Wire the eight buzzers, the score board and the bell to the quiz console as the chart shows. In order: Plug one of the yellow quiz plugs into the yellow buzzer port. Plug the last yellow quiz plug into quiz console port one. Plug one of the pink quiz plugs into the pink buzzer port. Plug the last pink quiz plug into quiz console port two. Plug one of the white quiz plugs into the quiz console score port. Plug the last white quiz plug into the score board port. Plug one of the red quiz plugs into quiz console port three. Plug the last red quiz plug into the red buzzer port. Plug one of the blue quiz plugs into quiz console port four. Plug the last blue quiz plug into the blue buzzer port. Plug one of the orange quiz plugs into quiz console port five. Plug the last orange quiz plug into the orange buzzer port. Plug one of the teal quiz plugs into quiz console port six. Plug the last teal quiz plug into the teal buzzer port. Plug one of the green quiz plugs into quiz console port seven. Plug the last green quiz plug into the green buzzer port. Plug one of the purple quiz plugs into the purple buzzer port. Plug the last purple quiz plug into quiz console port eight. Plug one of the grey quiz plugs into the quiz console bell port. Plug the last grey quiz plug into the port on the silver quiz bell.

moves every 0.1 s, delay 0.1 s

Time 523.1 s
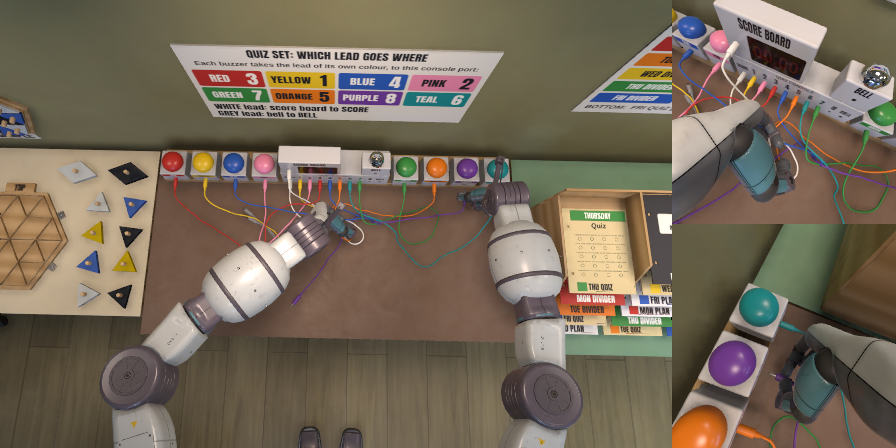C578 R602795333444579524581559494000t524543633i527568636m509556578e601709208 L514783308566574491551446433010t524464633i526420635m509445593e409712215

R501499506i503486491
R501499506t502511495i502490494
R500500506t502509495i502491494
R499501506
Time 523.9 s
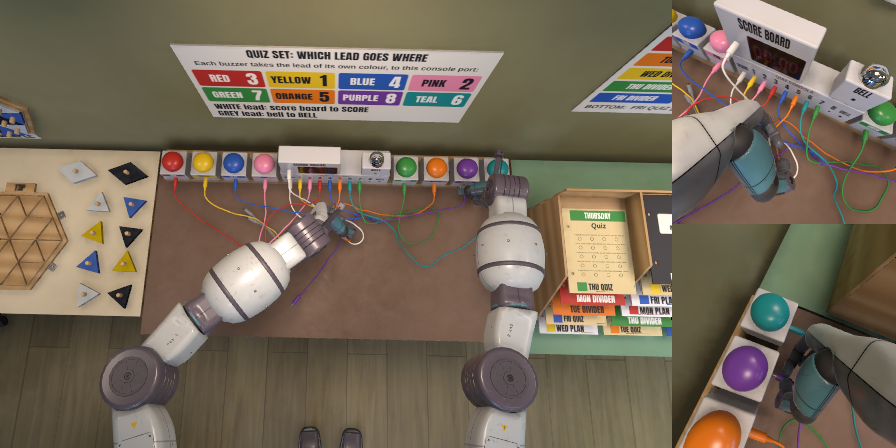C578 R603795336445579525581558494000t524543633i528568636m509556578e583710214 L514783308567574491551447432010t524464633i526420635m509445593e409712215

Rt502515493i503485491
Rt503517491i504483489
Rt503520489i504481487
hold
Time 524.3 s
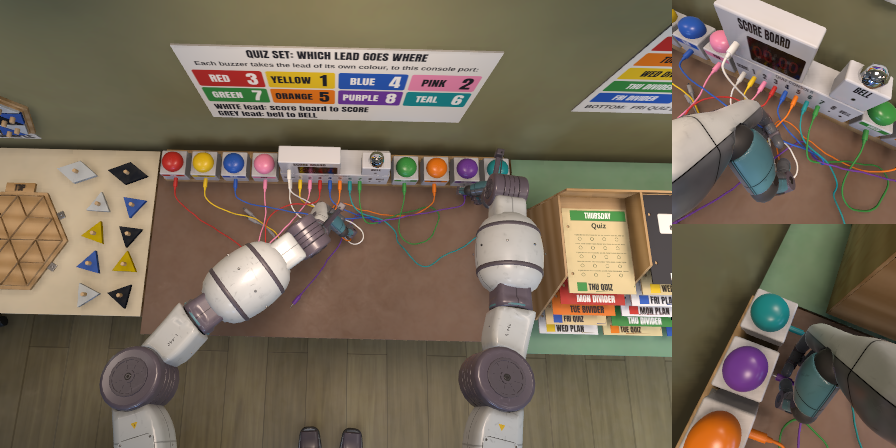C578 R603795336445580525581558494000t524544633i528568636m509556578e583710214 L514783308566574491551447432010t524464633i526420635m509445593e409712215

Re494500502
hold
hold
hold
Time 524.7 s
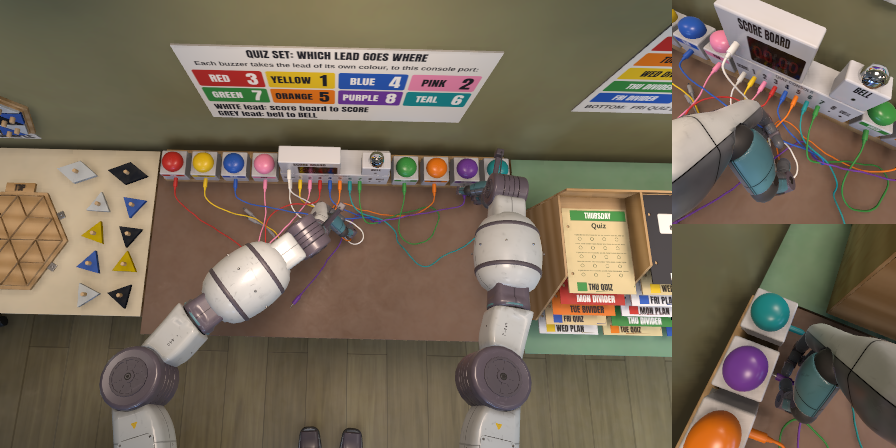C578 R602795336445580525581558493000t524544633i528568636m509556578e581710215 L514783308566574491551447432010t524464633i526420635m509445593e409712215

hold
hold
R501500498e530499491
R501501491e559497481
R501501485e564496478
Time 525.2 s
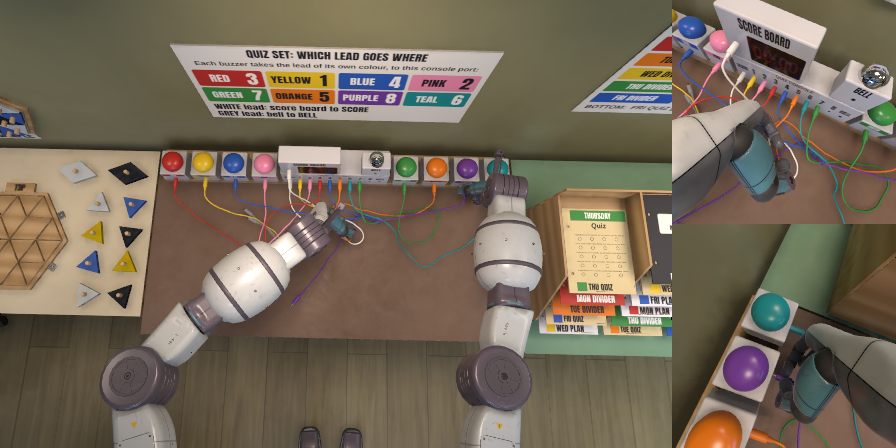C578 R602795336445580525581558493000t524544633i528568636m509556578e591709212 L514783308567574491551446433010t524464633i526420635m509445593e409712215

R502501483
R501501488
hold
R498500499t503517491
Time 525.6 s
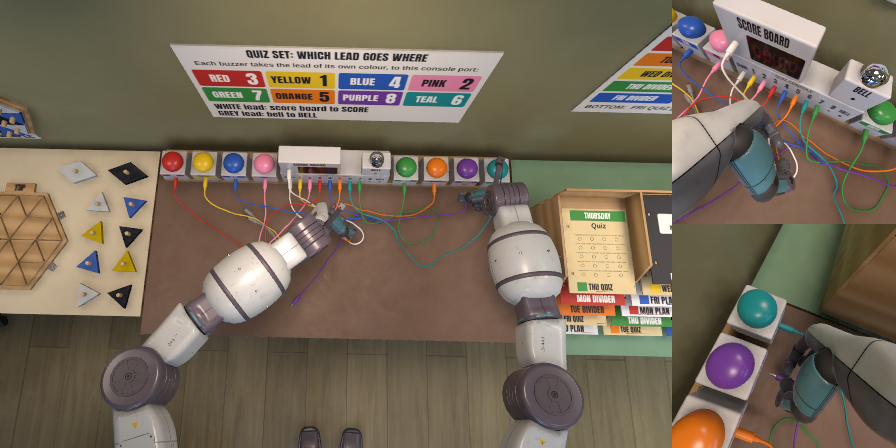C578 R603795330445580525581558494000t524545632i528568636m509556578e605708206 L515783308566574491551447432010t524464633i526420635m509445593e409712215

Rt503513494i503484490
Rt502509496i502488492m500500499
Rt502507497i502490494
hold
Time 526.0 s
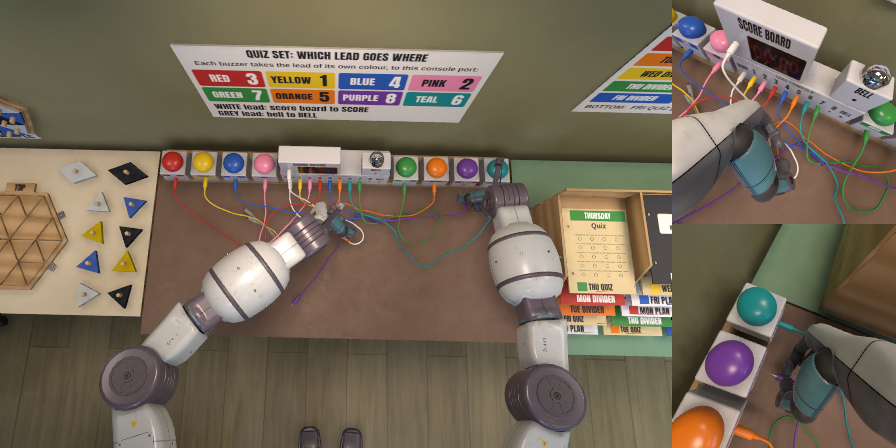C578 R603795330445580525581558494000t524544632i528568636m509556577e605708206 L514783308566574491551447432010t524464633i526420635m509445593e409712215

Rm500500501
hold
Rt501506498i501491495
R500500501t501505498i501492495
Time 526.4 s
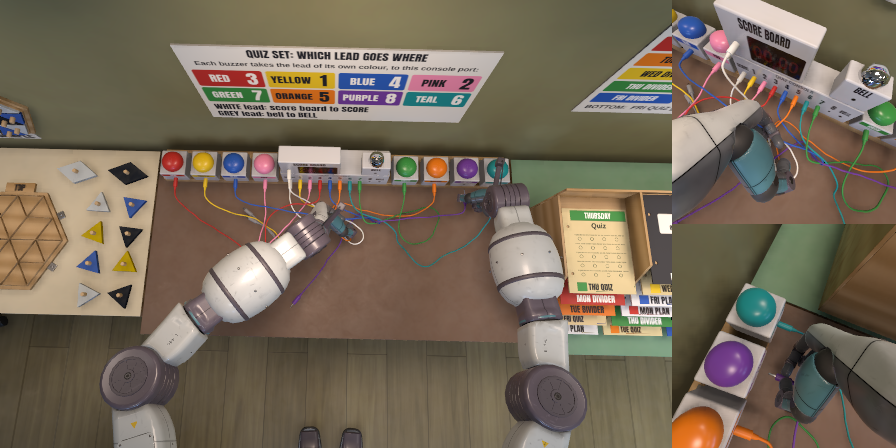C578 R603795330445580525581558494000t525544632i528568636m509556578e605708206 L514783308566574491551446433010t524464633i526420635m509445593e409712215

Rt501504498i501493495
R500500501t501504499
Ri501494496
Rt500504499
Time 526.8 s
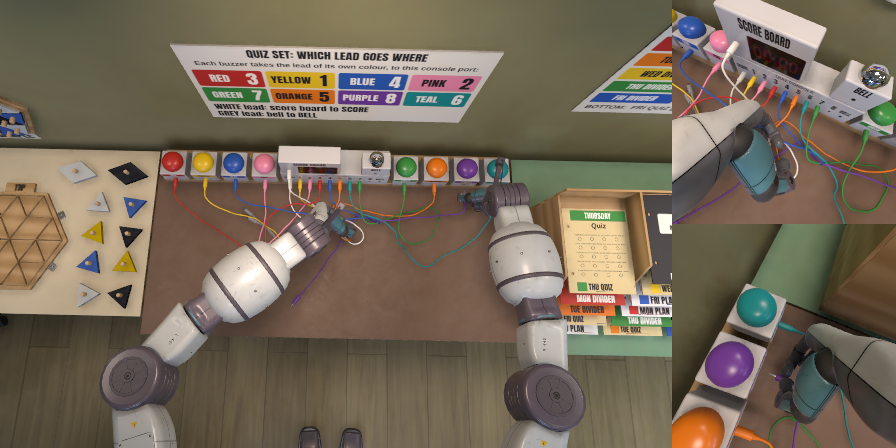C578 R603795331445579525581558494000t525543633i527568636m509556578e604708206 L514783308566574491551447432010t524464633i526420635m509445593e409712215

Ri501495497
hold
hold
hold
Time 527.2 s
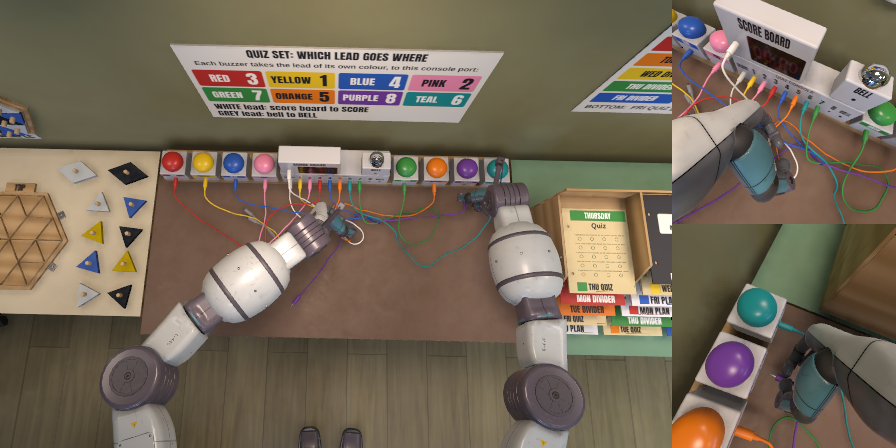C578 R603795331445580525581558494000t524543633i527568636m509556578e604708206 L514783308566574491551447432010t524464633i526420635m509445593e409712215

Rt501503499
hold
hold
hold
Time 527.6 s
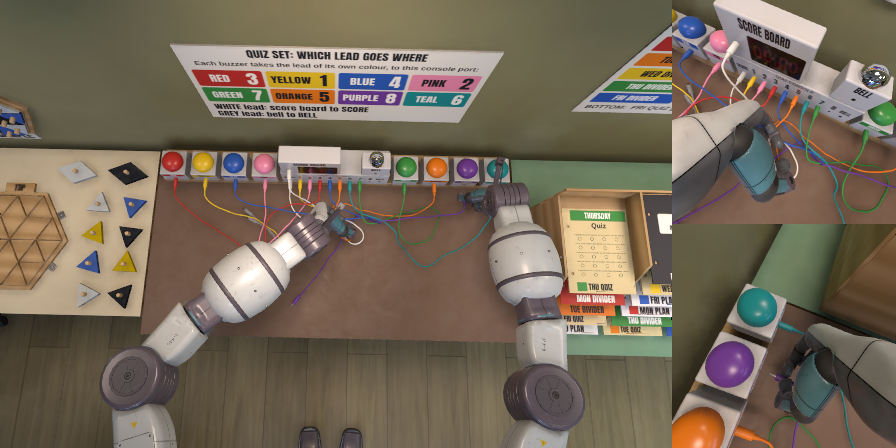C578 R603795331445580525581558494000t525543633i527568636m509556578e604708206 L514783308566574491551447432010t524464633i526420635m509445593e409712215

hold
hold
hold
R500496491
R499491481
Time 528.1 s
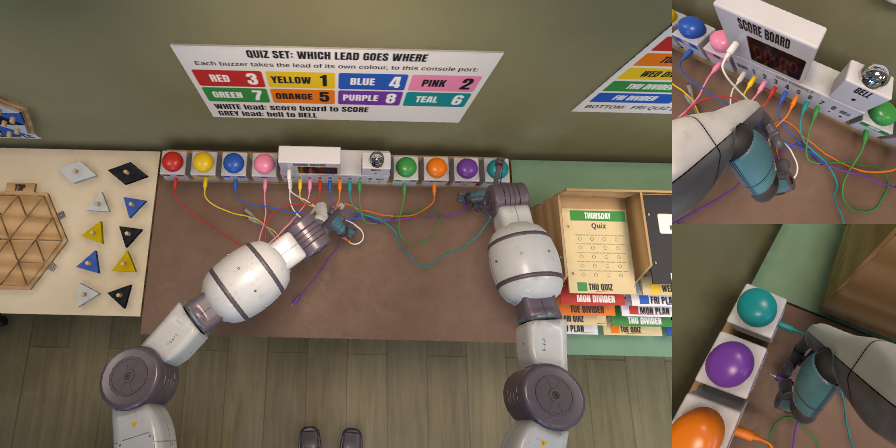C578 R602795330445580525581558494000t525543633i527568636m509556578e607708205 L514783308567574491551446433010t524464633i526420635m509445593e409712215

R500487472t500504499
R499484468500499501500t500505498i501494496
R500482469502498503500t500506498i502493496e545486469
R500482475506496505500t500507497i502492495
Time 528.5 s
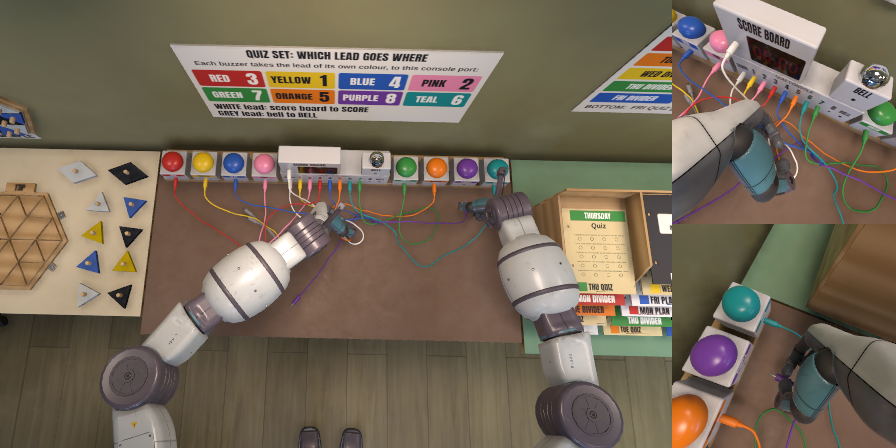C578 R602790320445579526581558494000t525543633i527568636m509556578e625703194 L515783308566574491551447432010t524464633i526420635m509445593e409712215

R502490490509494508500t501508497i502491495
R503500503510493510500t500509496i501490494
R503507509509494509500
R503508508507496507500
